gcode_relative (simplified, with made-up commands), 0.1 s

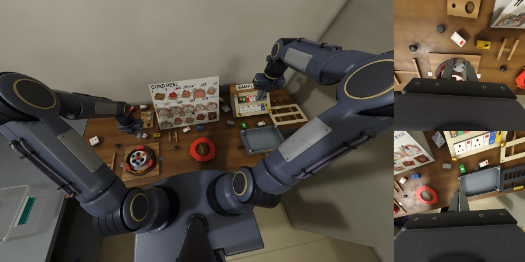R 439 -381 1117, 0 0 -100, -17 -98 0, 3. L 449 261 925, 1 0 -100, -4 -100 0, 28. Base. Camera 39 -11 1587, 49 -8 -87, -16 -99 0

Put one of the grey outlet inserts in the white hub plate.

T1 G91 G1 X0.0 Y0.0 Z0.0 A0.0 B0.0 C0.0 S6.7
T2 G91 G1 X-21.0 Y4.3 Z2.8 A0.1 B0.2 C0.7 S21.6
